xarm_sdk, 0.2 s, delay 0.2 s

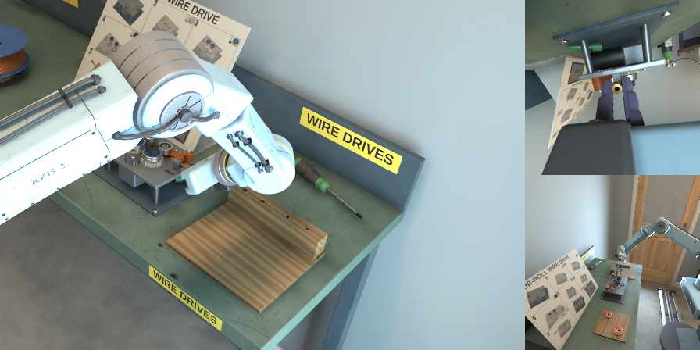R 652 31 72, -1 85 -52, -100 -1 0, 12. Base. Camera -4 -545 707, 68 44 -59, 62 -78 14
arm.set_servo_cartesian([651.5, 30.7, 71.9, 179.5, 58.5, -90.0])
arm.set_gripper_position(146)
base.move(0.0, 0.0, 0.0)

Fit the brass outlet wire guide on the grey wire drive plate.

arm.set_servo_cartesian([651.8, 38.9, 71.6, 179.5, 58.5, -89.9])
arm.set_gripper_position(4)
base.move(0.0, -0.1, 0.0)
